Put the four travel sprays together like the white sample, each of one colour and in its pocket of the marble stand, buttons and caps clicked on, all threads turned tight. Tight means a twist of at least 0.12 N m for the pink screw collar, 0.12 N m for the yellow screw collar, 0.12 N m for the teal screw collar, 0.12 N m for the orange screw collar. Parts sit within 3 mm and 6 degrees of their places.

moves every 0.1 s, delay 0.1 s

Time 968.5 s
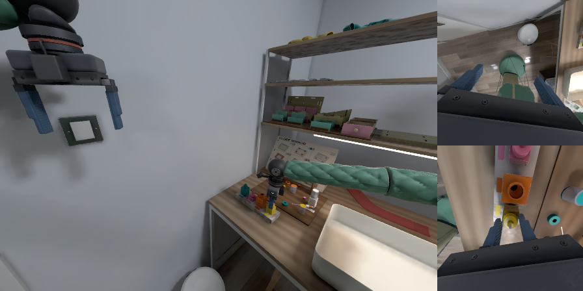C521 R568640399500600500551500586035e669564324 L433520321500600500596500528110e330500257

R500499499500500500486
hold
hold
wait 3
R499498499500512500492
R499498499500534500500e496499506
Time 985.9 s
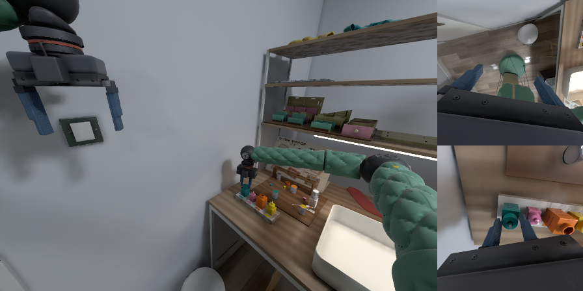C521 R541637434500600500591500458037e639563355 L433521321500600500596500528110e331500257

R499497499501446500500e494501504 Le502503505
R499498499500446500500
R499498499500446500500e492501504
R500499498500446500500
R500498498501445500500
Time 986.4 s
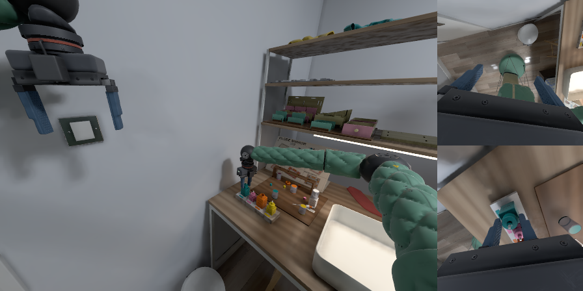C521 R541637434500600499584501554037e638563355 L433520321500600500596500528110e331499257

R500498499500445500500e494501504 Le501503505
R499498499500446500500
R499497499501446500500
R499499498501446499500e495502505
R500498499500446499500
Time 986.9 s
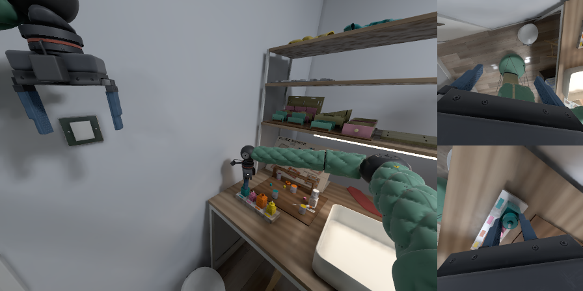C521 R541637434500600500500500600037e639563355 L433520321500600500596500528110e331499257

R499498499500446500500e494501505
R500499499500445500500
R500497499500446500500e494501504 Le502503505
R500498499500447500500
R499498499500446500500e494501503
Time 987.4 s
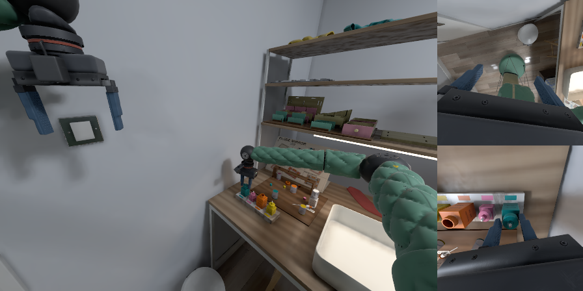C521 R541637434500600500416500554037e638562355 L434520321500600500596500528110e331499257

R499499498500446500500
R499498499500445500500
R500498499500447500500e495502504
R500498499501451500500 Le500505507
R499497499501467500500
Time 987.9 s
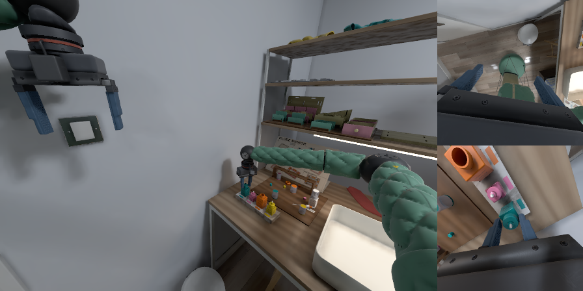C521 R541637434500600500409500459037e638563355 L433520321500600500596500528110e331499257

hold
hold
hold
R500499499500500500487
hold
hold
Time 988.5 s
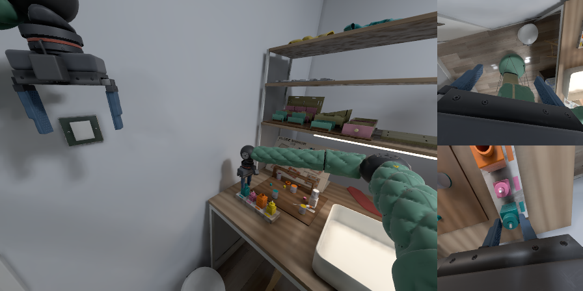C521 R541637434500600500419500442030e639563355 L433520321500600500596500528110e331500257

hold
R499498498500504500500
R499498498500522500493e495501504
R500498499500542500504
R500498499500552500500e494501505
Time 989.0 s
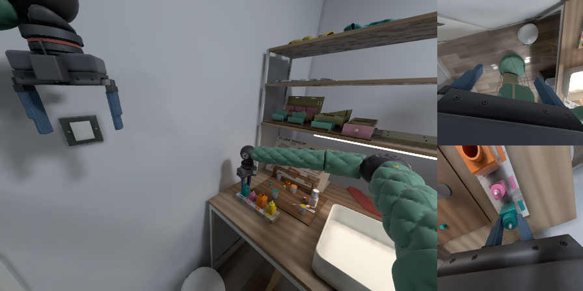C521 R541637434500600500408500461030e639563355 L433520321500600500596500528110e331500257

R500498498500555500500
R499498499500554500500e494501505
R499499499500555500500
R499498499500554500500e494501505
R500498499500555500500
